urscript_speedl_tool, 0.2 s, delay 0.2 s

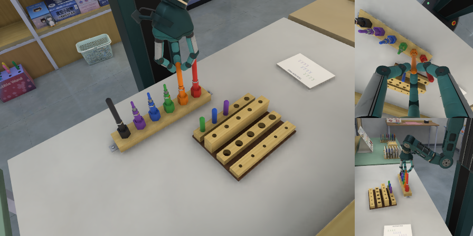R -42 375 494, 0 100 1, 81 0 59, 15, tips 0 -16 152, 13 8 152, -14 8 152. Camera 546, -9 77 64, 99 11 0

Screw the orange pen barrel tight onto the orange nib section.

speedl(in_tool([0.001, -0.003, -0.001, 0.01, 0.00, -1.64]), a=5)
rq_move(223)
set_thumb([0.000, 0.006, 0.005])
set_index([-0.006, -0.003, 0.003])
set_middle([0.006, -0.003, 0.003])
